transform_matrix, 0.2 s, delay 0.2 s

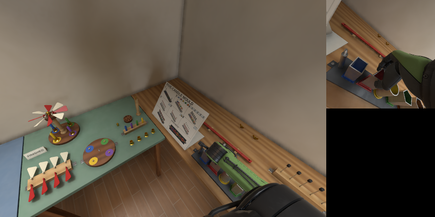R 317 -435 899, -8 -2 -100, 22 -98 0, 31, tips 15 22 124, 24 66 125, 6 69 125, -10 43 56. Base. Camera 127 -31 1597, 67 -27 -69, -37 -93 0
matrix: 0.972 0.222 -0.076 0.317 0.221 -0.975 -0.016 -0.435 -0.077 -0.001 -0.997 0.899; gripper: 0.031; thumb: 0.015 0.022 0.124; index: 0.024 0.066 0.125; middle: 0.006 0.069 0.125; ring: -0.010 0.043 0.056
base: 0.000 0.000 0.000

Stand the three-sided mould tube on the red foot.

matrix: 0.972 0.222 -0.076 0.317 0.221 -0.975 -0.020 -0.435 -0.078 0.002 -0.997 0.881; gripper: 0.016; thumb: 0.017 0.041 0.119; index: 0.022 0.056 0.122; middle: 0.006 0.060 0.122; ring: -0.010 0.042 0.056
